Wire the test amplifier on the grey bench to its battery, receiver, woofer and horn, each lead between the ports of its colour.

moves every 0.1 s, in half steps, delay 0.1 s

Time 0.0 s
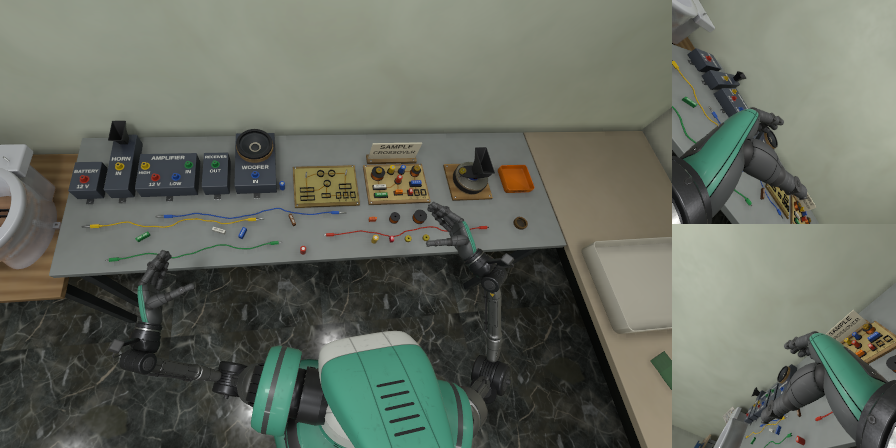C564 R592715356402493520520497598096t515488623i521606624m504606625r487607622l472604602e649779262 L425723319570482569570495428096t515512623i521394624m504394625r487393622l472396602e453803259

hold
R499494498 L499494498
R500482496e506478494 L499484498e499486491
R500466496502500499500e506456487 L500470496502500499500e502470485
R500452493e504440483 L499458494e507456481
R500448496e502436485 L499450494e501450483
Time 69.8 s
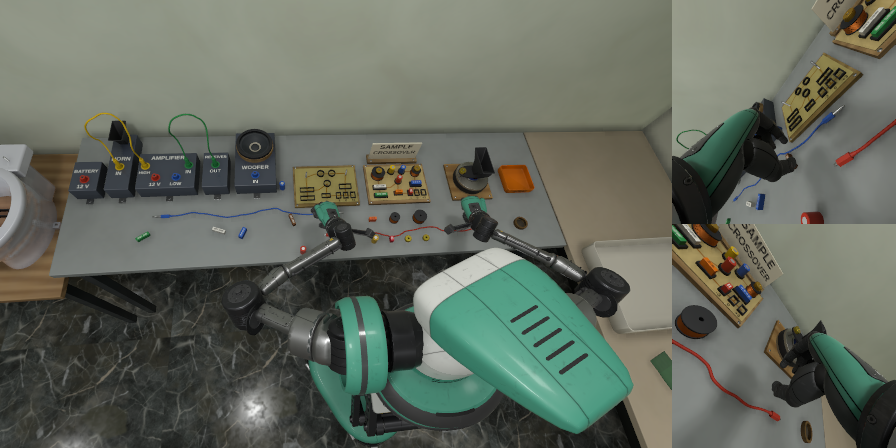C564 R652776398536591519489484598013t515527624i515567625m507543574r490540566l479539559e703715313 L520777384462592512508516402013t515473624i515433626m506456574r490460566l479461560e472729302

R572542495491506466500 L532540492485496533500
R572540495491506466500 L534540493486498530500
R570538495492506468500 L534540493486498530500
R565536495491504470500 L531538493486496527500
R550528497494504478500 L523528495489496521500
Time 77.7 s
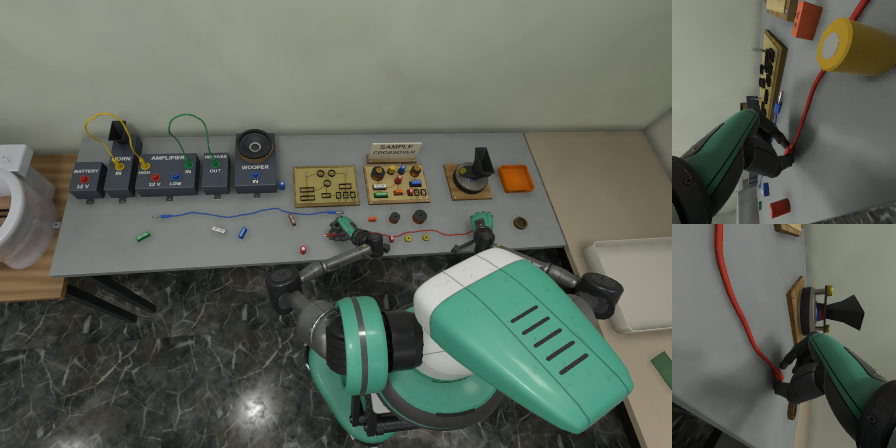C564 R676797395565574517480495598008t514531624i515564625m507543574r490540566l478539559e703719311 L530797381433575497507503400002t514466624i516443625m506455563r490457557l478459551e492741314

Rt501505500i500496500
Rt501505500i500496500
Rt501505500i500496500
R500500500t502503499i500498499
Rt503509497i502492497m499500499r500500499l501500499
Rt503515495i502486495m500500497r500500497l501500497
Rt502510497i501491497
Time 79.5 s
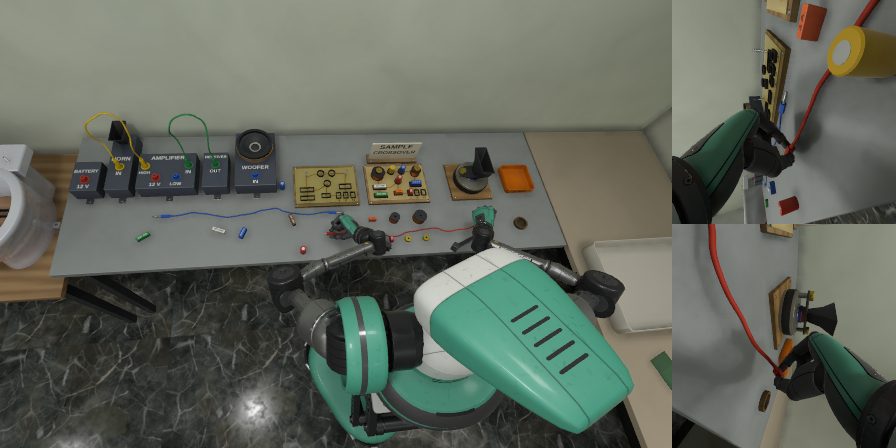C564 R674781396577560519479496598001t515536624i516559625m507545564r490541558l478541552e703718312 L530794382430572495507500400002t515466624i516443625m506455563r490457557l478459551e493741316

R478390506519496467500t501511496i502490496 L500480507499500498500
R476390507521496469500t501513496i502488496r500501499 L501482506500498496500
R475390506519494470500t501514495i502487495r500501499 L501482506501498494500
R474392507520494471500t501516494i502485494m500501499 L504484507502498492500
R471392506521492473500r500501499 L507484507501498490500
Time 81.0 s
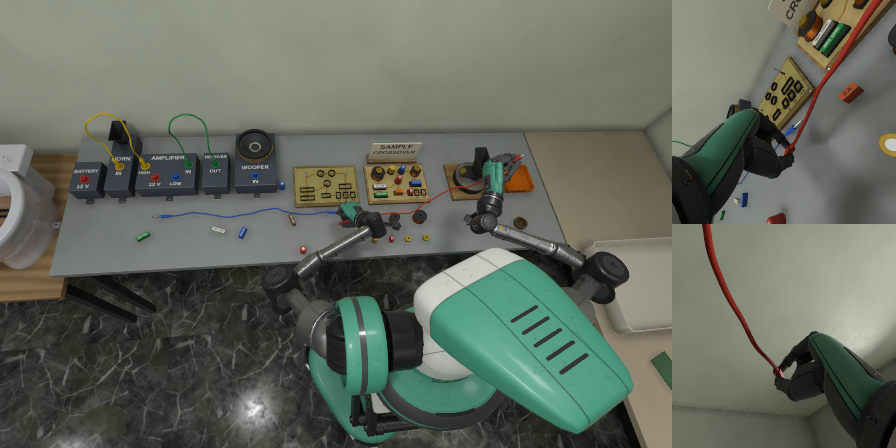C564 R650693402583483553444472578000t514536624i516558625m507544564r490543556l478542551e700709323 L542784389469595496513500401002t514466624i516443625m506455563r490457557l478459551e490739315

R455398504515484486500t502511497i502489497e490474522 L534492510506496464500
R454402505514486489500t502513496i502488496 L540490511506498461500
R454410505513486490500t502514495i502486495 L543492509506498461500
R453416503511486491500t502516495i502485494 L546494509506496461500
R455424500509488492500 L547496508508496460500e499510484
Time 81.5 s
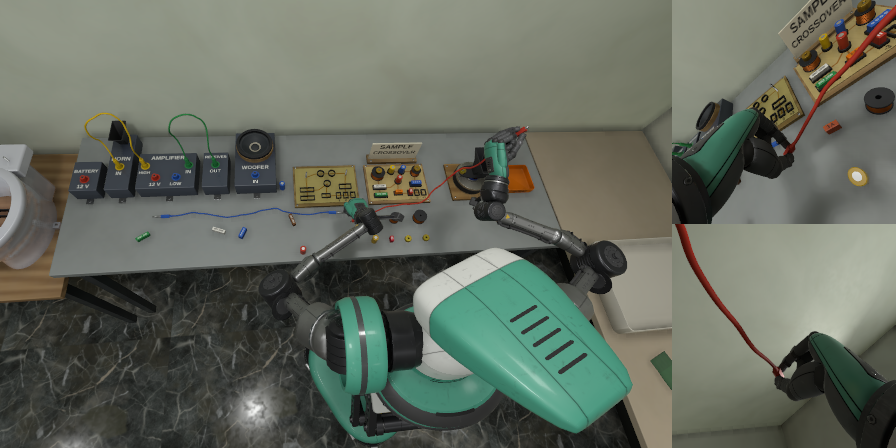C564 R637668404573469560432470567000t514537624i516558625m507545562r490543556l478542551e696704330 L553782391502600501516500401002t514466624i516443625m506455563r490457557l478459551e490743311

R458428500509490495500i502484494 L545496508508498460500
R458434500506490499500t502516494i503484494 L540496508508498460500
R458442500504492502500t502514495i502486495 L536498506508498460500
R461448501502494503500t502510497i502490497 L531498504508496460500
R464456499500498507500t502506498i501493498e461480536 L525498503508496460500t501491497i501508497r500500499
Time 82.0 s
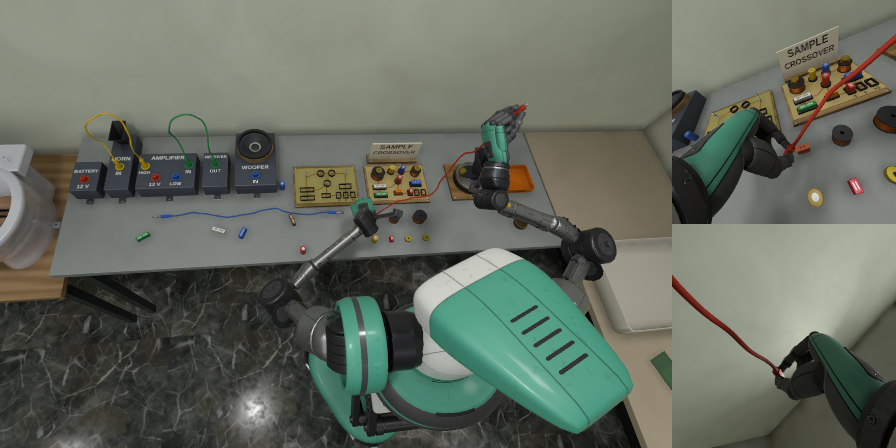C564 R628653404569465564428467561000t513537624i516558625m507545562r490543556l478542551e690701337 L564781393534594507519501402002t514466624i516443625m506455563r490457557l478459551e490745307

R467466497498502513500m500500501 L519498500508498460500t501492498i501507498
R471478495497504518500 L509498499509498461500
R474490495493506523500r499500501 L501500497507498463500t502491498i502508498
R478500495489508528500 L495500496508498464500t501493498i501507498
R482510494487510532500 L488498496508498467500
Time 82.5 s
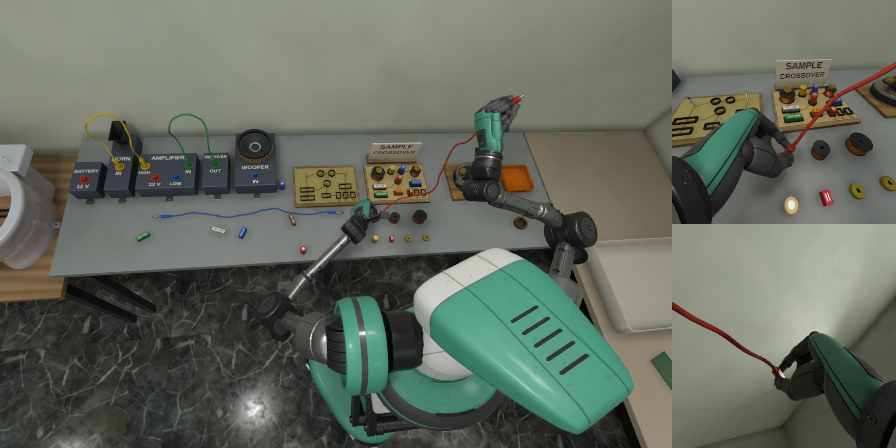C564 R620647403576481562437458565000t514536624i516558625m507545563r490543556l478542551e675698348 L569780393565574514521500402001t514465624i516443626m506455563r490457556l479459551e487748296

R489522493486510534500 L480498494506498475500
R493530493484508536500 L475496494503498482500t502493498
R497538495483508537500 L472496493503498489500
R501542497483508537500e465512512 L468494494502498492500
R503544498483506537500e472514508 L468494494
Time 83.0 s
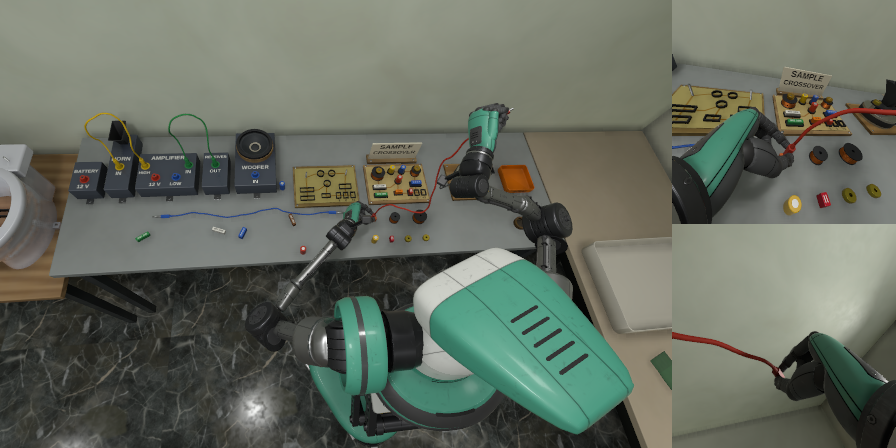C564 R618655402581512557454452575000t514536624i516558625m507545563r489543557l478542551e665699353 L563779392575563518523500403001t514465624i516443626m506455563r490457556l479459551e483747291

R505544497484506536500e471530506 L466496495
R504544495484506536500e441572503 L466494495
R505550497483506537500t501508498i501492497l500499500e415602496 L465494493500498500500
R506552499483506537500t501510497i502490496e406604485 L465492493
R506554499483504534500t501512496i502489496r500500499e413588476 L465494493
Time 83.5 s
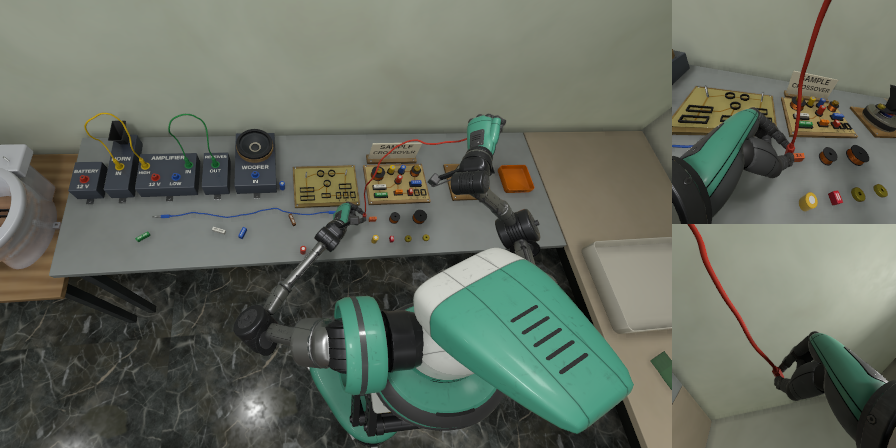C564 R619669401574546549474452584000t514536624i516557625m507545563r489543557l478542551e652713354 L554777391576562519524500403002t515465624i516443626m506455563r490457556l479459551e476742288

R507556496483504534500t502514495i502488495e423574470 L465494493499500503500
R507560496482504535500t502516495i502486495l500501500e433560468 L466494495
R505562497483502537500t503517494i503485494m500501499e442552467 L469492496
R503566498484500536500e453548466 L468494494
R501568497483500534500i503484494e462546465 L469492496501498502500
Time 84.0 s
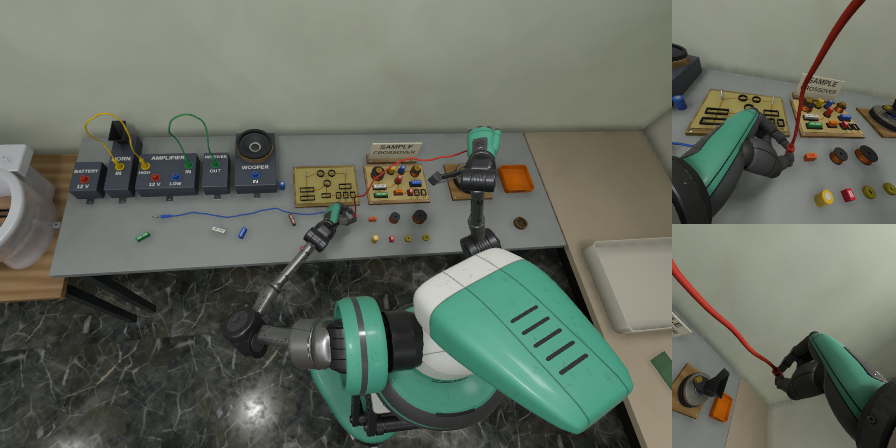C564 R620688400553576537491461592000t514537624i517557625m507545563r490543556l477542551e631734345 L545776389575563519525500403002t515465624i516443626m506455563r490457556l479459551e469734285

R501572497482498535500t502514495i501486494 L469492496
R501574497483496537500t502512496i500487495 L471492495
R501576497484496536500t502507498i500493498e501540464 L471490495498500501500
R498578497484496536500e519538467 L474490495
R498580497483496537500t502507498i501493498m500499501e531538467 L475490497499500503500
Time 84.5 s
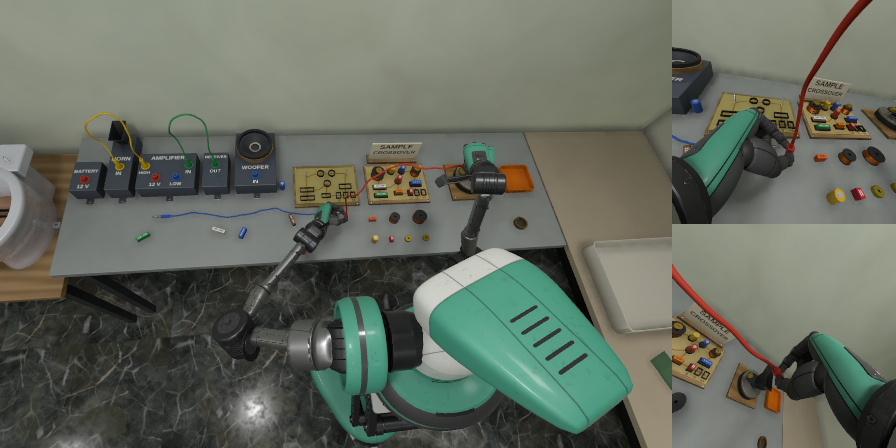C564 R618708399525593526499474597000t514537624i516558625m507546562r490543556l477542551e628745335 L537774388574564520526500403002t515465624i516443626m506455563r490457556l479459551e465728283

R496580498483494537500e532538464 L476492496
R493578497485494537500t502508498i501492497l501499500e534538460 L479490496499498503500
R489578497485494537500t501507498e535540455 L483492496t500492498i501508497
R486578497487492536500e536538452 L486492497
R483576496488492538500i501493498e536536447 L489490497
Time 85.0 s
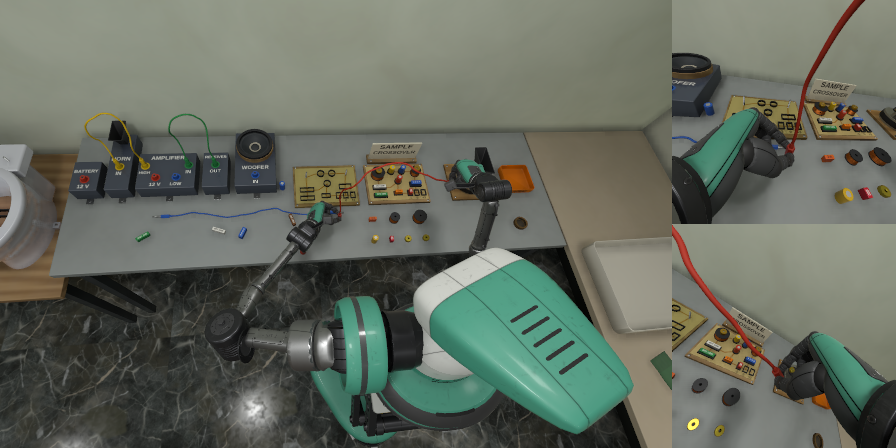C564 R615729398492599513500487599000t514536624i516557625m507545563r490543556l478541551e637755325 L532772388573565520527500404001t514465624i516443625m506455563r490457556l479459551e463723281

R481576495489492540500t502509497i502492497e536534445 L494490499
R478572495489494540500i501492498e538528444 L500490500499500503500
R474572495491494539500t502508498e537524442 L504492500
R469570496491492539500t502510497i501490497e539520441 L509492499
R466570495493492537500t501508498i501492497e540516443 L512492500500498500500
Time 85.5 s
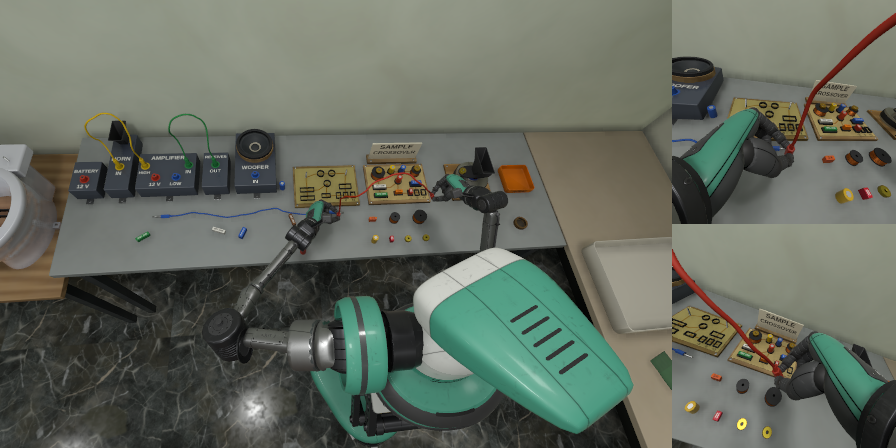C564 R608746396462592504497495600000t514537624i516558626m507545563r490543556l478541551e645761313 L531770387572566520527500404001t514465624i516443625m506455563r490457556l479459551e462722281

R466568495494492539500t502510497i502490496l500501500e539512445 L514492501
R466568495494494539500t502512496i502489496e540510450 L514492501
R466568495494494539500t502514495i502488495e534506456 L515492502
R469560496493494535500t502515495i502486495e515506463 L513492502
R476546496497496525500t502517494i503484494e498504473 L510494501501500502500
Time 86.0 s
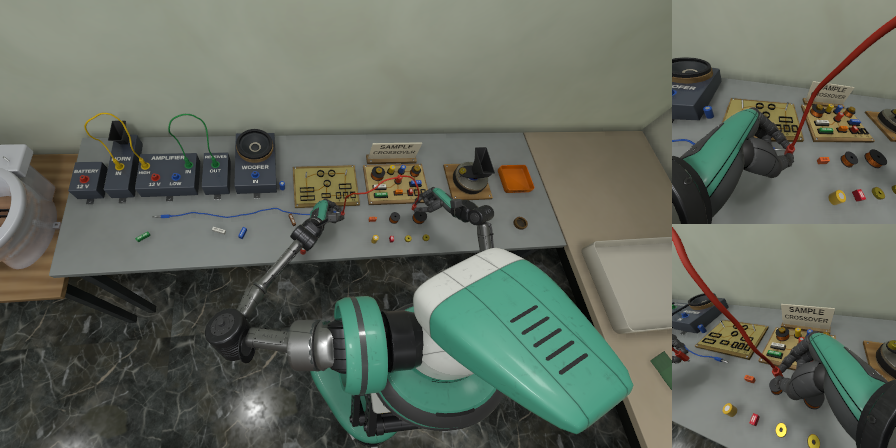C564 R598763395433574495491499600000t514537624i516557625m507545563r490543556l478542551e655764300 L535768388572566521527500404001t514465624i516443625m506455563r490457556l479459551e463724281

R485528498498498515500t502515495i502486495m500501499 L504496500
Rt502513495i502488495 Lt502492498i501507498
Rt502507498i501493498
Ri501494498
R500500500m500499501
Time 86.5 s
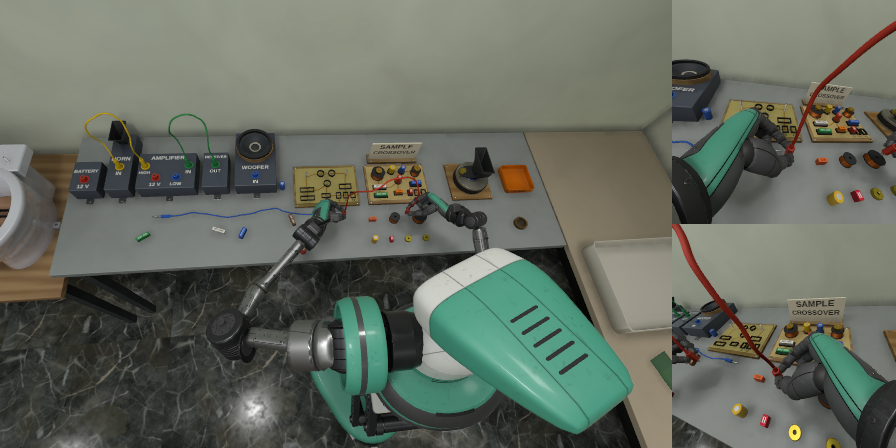C564 R595768394426567492490500599000t514537624i516557625m507546562r490543556l478542551e654764296 L536768388572567521527501404001t514465624i516443626m506455563r490457556l479459551e464725282

Rt501507498
hold
hold
hold
B500502500
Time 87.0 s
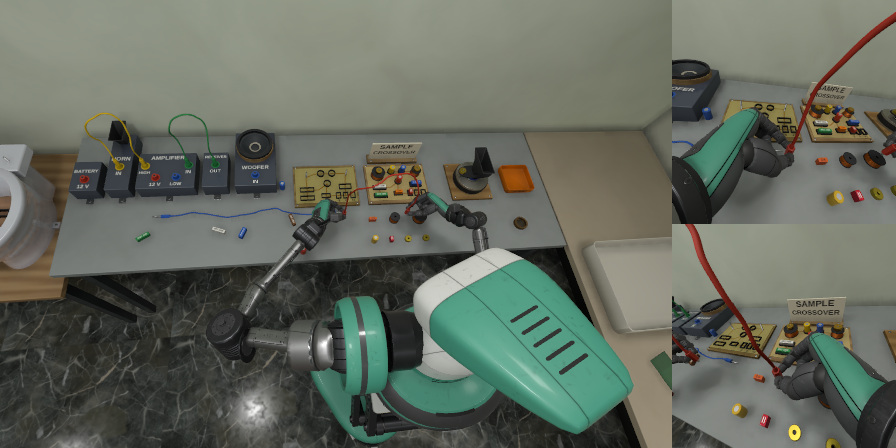C564 R595768394426567492490500599000t514537624i516557625m507545563r490543556l478542551e654764296 L536768388572567521527500404001t514465624i516443626m506455563r490457556l479459551e464725282

B501506500
L500500500 B501512500
B502517500
R496498500500500500500 B502522500
B503526500
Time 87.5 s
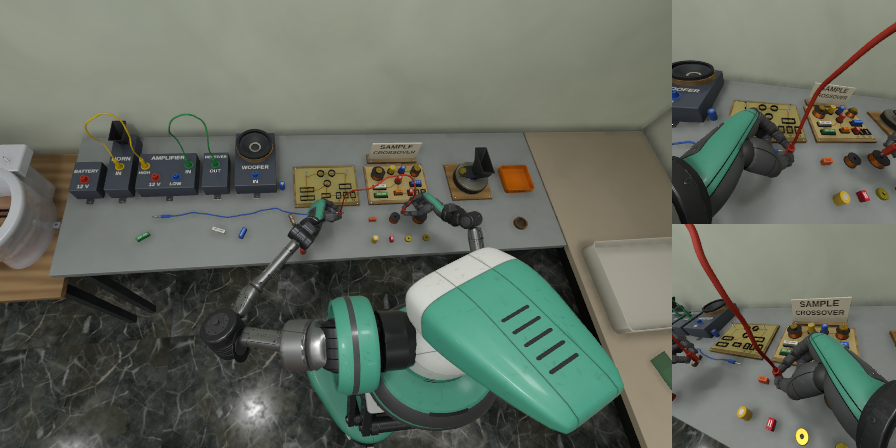C564 R589768394426567492490500599000t514537624i516557625m507545563r490543556l478542551e647764296 L530768388571567521528501404001t514465624i516443626m506455563r490457556l479459551e457725282

B503531500
B504535500
R497500499 B504539500
B504543500
B505547500
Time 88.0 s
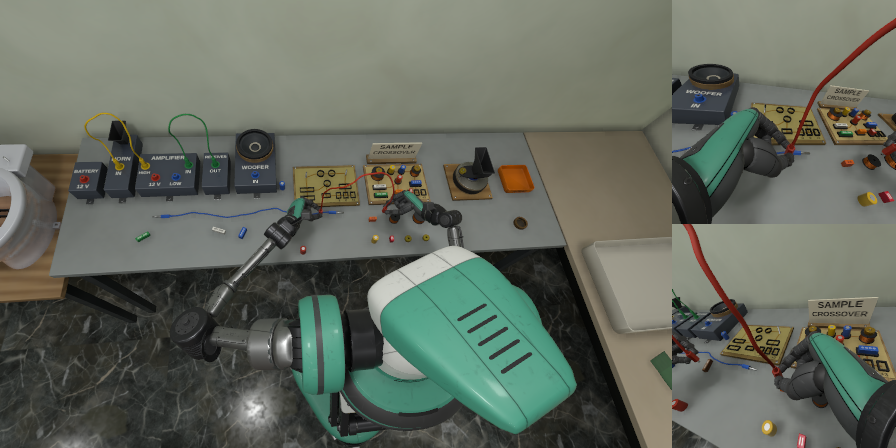C564 R573768394426567492490500599000t514537624i516557625m507545563r490543556l478542551e633764296 L513768388571567521528501404001t514465624i516443626m506455563r490457556l479459551e443725282

B505551501
B506554501
B506557500
B506560500
B506563500
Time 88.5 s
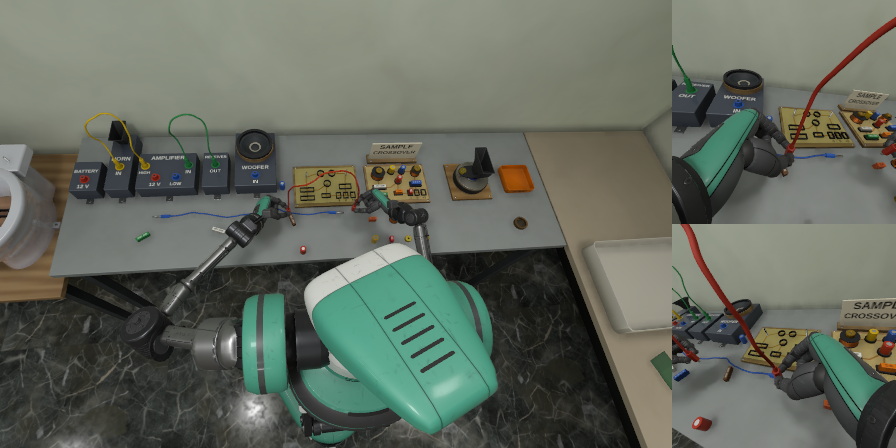C564 R545768395426567492490500599000t514537624i516557625m507545563r490543556l478542551e607764297 L486768388571567521528501404001t514465624i516443626m506455563r490457556l479459551e417725282

B506564500
B507566500
B507567501
B507569501
B507569500
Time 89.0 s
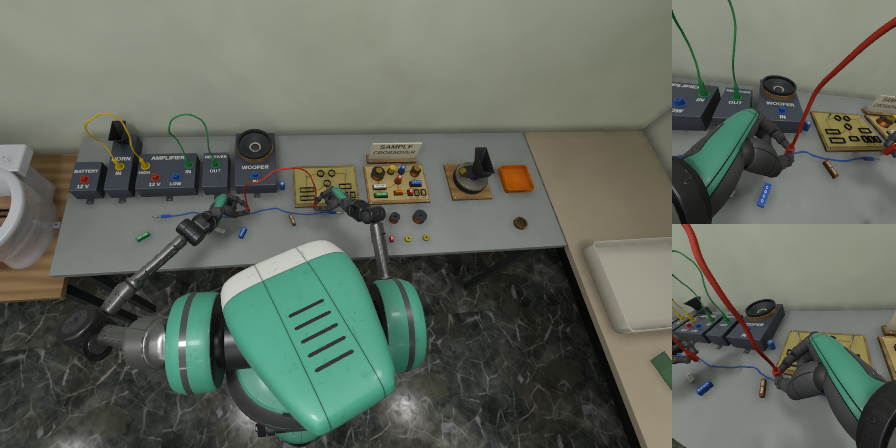C564 R507768395426567492490500599000t514537624i516557625m507545563r490543556l478542551e566764297 L448768388571567521528500404001t514465624i516443626m506455563r490457556l479459551e376725282

B507570500
B507570500
B507570500
B507568500
B507567501
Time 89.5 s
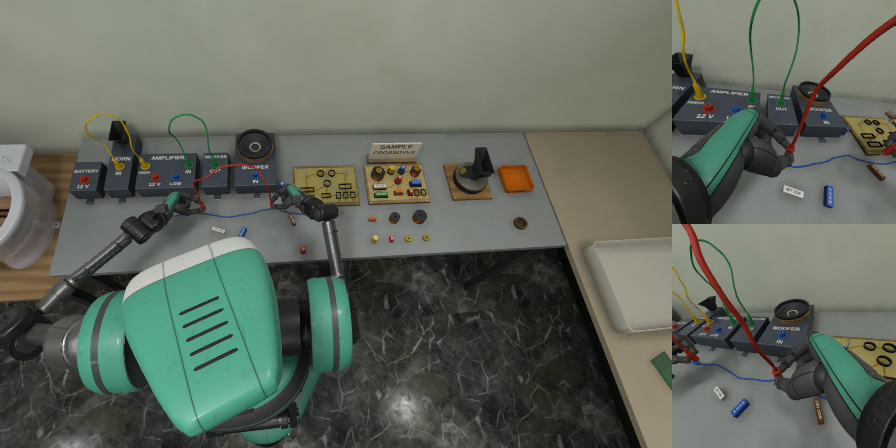C564 R471768395426567492490500599000t514537624i516557625m507545563r490543556l478542551e530764297 L411768388572567521528500404001t514465624i516443626m506455563r490457556l479459551e340725282

B507566501
B507565500
B507562500
B506560500
B506557500
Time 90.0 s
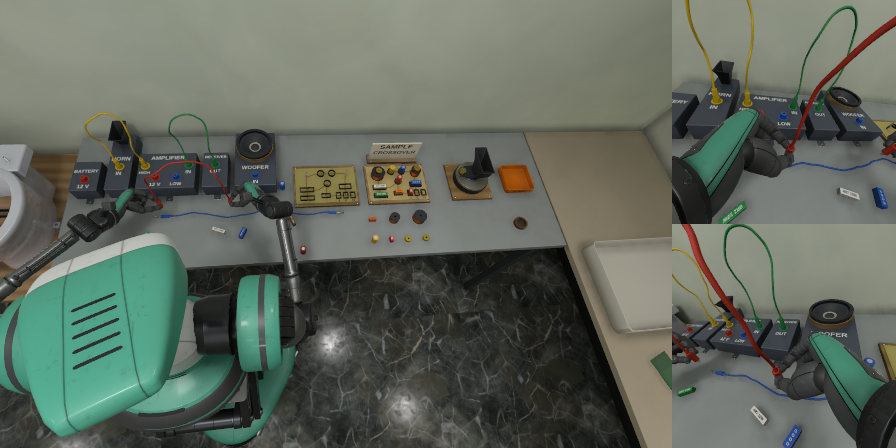C564 R438768395426567492489500599000t514537624i516557625m507545563r490543556l478542551e497764297 L378768388572567521528500404001t514465624i516443626m506455563r490457556l479459551e307725282

B505554500
B505551500
B505547500
B505544500
B504539501
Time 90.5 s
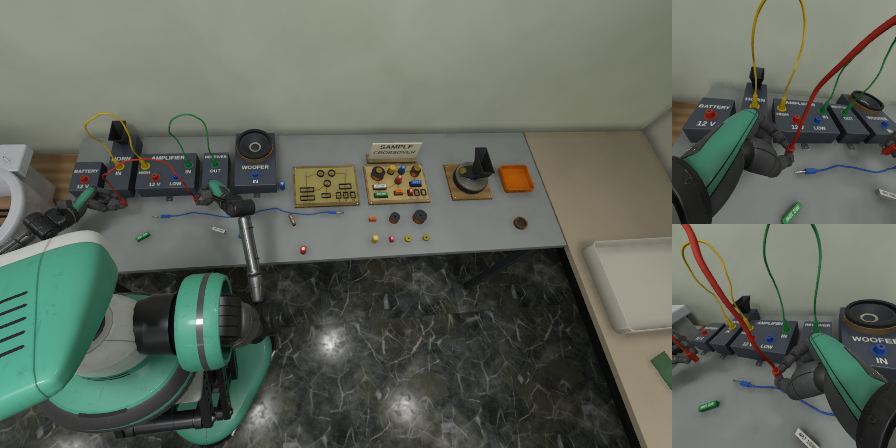C564 R414768395426567492489500599000t514537624i516557625m507545563r490543556l478542551e475764297 L354768388572567521528501404001t514465624i516443626m506455563r490457556l479459551e285725282

B503535501
B503531500
B503527500
B502522500
B502516500
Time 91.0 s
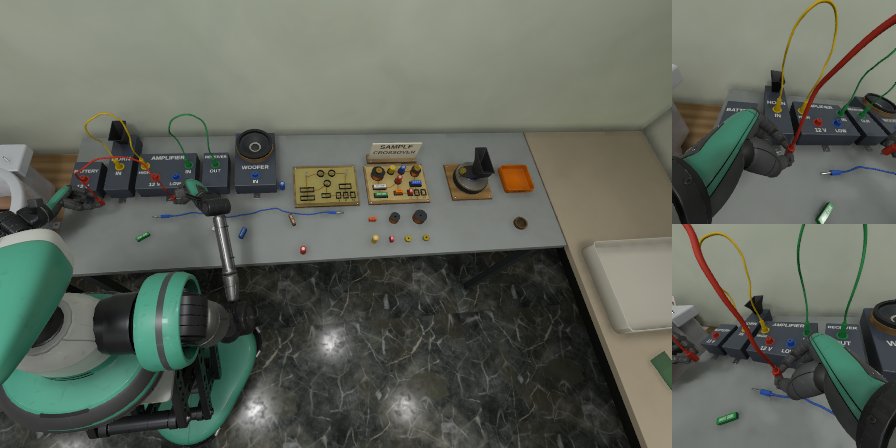C564 R397768395426567492489500599000t514537624i516557625m507545563r490543556l478542551e458764297 L338768388572567521528501404001t514465624i516443626m506455563r490457556l479459551e268725282

B501511500
B501507500
hold
hold
hold
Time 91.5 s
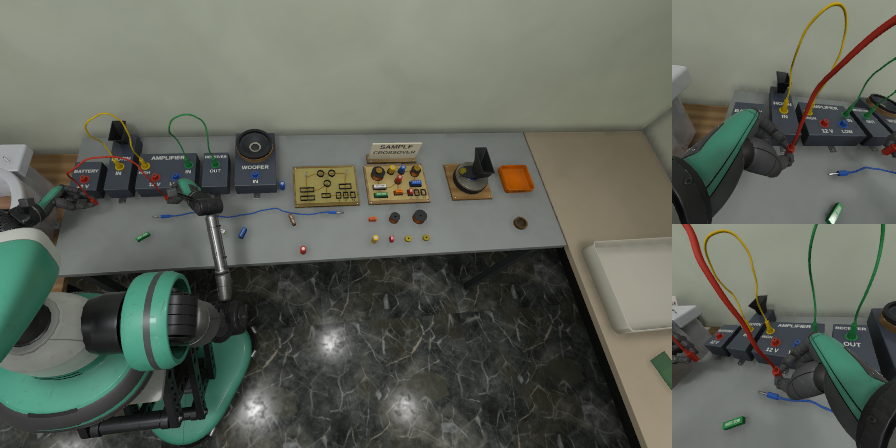C564 R393768395426567492489500599000t514537624i516557625m507545563r490543556l478542551e452764297 L334768388571567521528500404001t514465624i516443626m506455563r490457556l479459551e262725282

R492500510 L492500510500498500500t503492498
R480500522 L478500521500496500500
R464500541497500499500e497490549 L459500540500492500500
R452504555e496484566 L444502554497488499500
R445504567497500499500t501508498i501492497e487478574 L438504564497484499500
